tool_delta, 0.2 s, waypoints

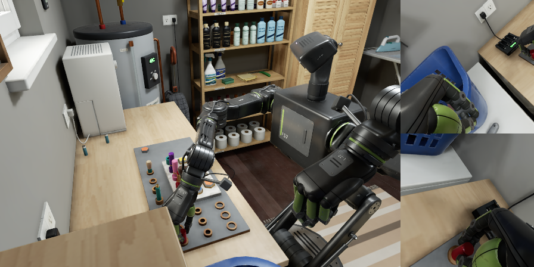R -69 623 530, 0 100 1, -66 1 -75, 12, tips 15 34 124, 24 60 126, 7 61 125, -10 40 61, -21 40 55. L 182 370 344, 0 100 -1, 97 0 23, 0, tips 15 -41 123, 24 -49 125, 6 -50 125, -10 -41 61, -22 -40 55. Camera 674, -2 49 87, 100 3 0

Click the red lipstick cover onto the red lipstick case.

R499500500500500500488t502517494i498491497m500492496r500501497l500500498 L500500500t501498499i499501499m500501499r500500500l500499500
